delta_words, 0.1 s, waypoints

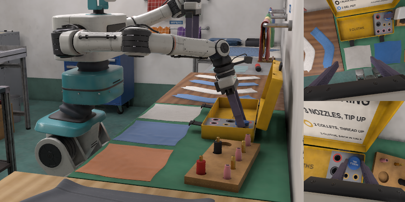R 303 404 1374, 32 94 -9, -28 0 -96, 50. L 164 173 1723, 0 100 0, -28 0 -96, 128. Base. Camera 1265, 0 23 97, 100 1 0

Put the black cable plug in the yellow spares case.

R left 5 up 20 tipaway 0 L up 1 B500500500
